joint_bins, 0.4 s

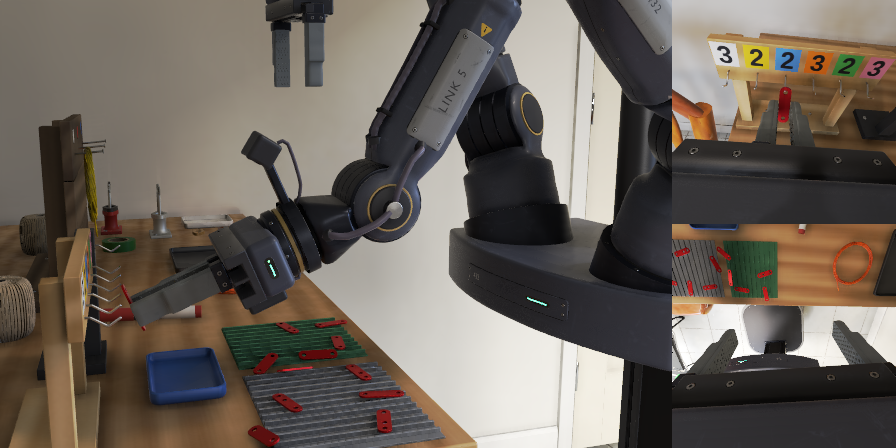R joints -26 18 0 85 -18 86 29, 429 -119 320, 0 0 -100, 0 -100 0, 110. L joints -16 50 -20 104 -3 -39 -3, 666 156 121, 92 -11 -38, -11 -99 0, 13. Torso joints 498. Camera 748 782 303, -38 -91 -18, -92 38 0

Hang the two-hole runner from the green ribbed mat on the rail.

128 128 128 128 128 128 128 255 129 133 128 123 128 126 128 25 128
